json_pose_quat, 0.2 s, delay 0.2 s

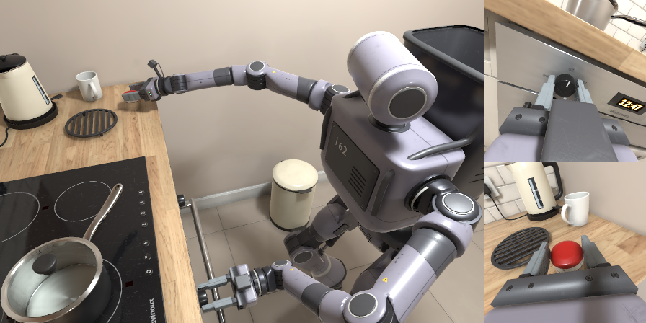R 700 -641 973, 88 -40 -24, -41 -91 0, 61. L 590 155 808, 100 0 -1, 0 -98 21, 41. Camera 615 562 1593, -22 -73 -65, -96 29 0
{"right": {"position": [0.700, -0.641, 0.973], "rotation": [0.132, 0.771, -0.166, 0.601], "gripper": 0.061}, "left": {"position": [0.590, 0.155, 0.808], "rotation": [0.077, 0.706, 0.075, 0.700], "gripper": 0.041}}

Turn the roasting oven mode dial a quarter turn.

{"right": {"position": [0.699, -0.644, 0.950], "rotation": [0.207, 0.754, -0.263, 0.566], "gripper": 0.051}, "left": {"position": [0.591, 0.155, 0.806], "rotation": [-0.099, 0.702, -0.106, 0.697], "gripper": 0.031}}
